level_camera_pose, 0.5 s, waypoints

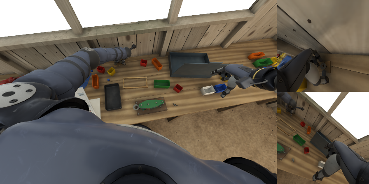R 356 405 225, 0 100 -1, -9 1 100, 71, tips 15 -12 123, 16 104 124, 6 44 75, -10 40 66, -21 39 60. L -154 729 611, 0 100 0, 77 0 -64, 20, tips 17 -23 107, 17 -71 108, 6 -44 75, -10 -40 66, -21 -39 60. Base. Head 20 66. Camera 1588, 0 91 41, 100 0 0
R589601306500600499491501600071t500500500i500500500m500500500r500500500l500500500 L462682403500600500577500436020t500500500i500500500m500500500r500500500l500500500 B500500500 E500500

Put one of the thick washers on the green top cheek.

R589601306500600499491501600070t499500501i500502499 L462682403500600500577500436010t501495500i501510500l501501500
